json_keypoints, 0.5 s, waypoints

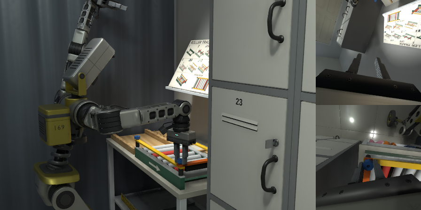R 282 -523 117, 0 0 -100, -26 97 0, 27. L 312 43 757, 40 -87 -28, 88 45 -13, 41. Camera -464 -1599 551, 51 85 -16, 86 -51 -1
{"right": {"points": [282.2, -523.5, 237.1, 288.4, -545.8, 117.1, 276.3, -500.2, 117.2]}, "left": {"points": [263.9, 147.3, 791.1, 339.2, 56.6, 753.1, 285.6, 29.2, 760.9]}}

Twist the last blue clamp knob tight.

{"right": {"points": [282.8, -523.0, 238.1, 291.9, -550.2, 118.0, 274.1, -494.9, 118.2]}, "left": {"points": [263.6, 147.3, 791.1, 339.0, 56.7, 753.1, 285.5, 29.2, 760.9]}}
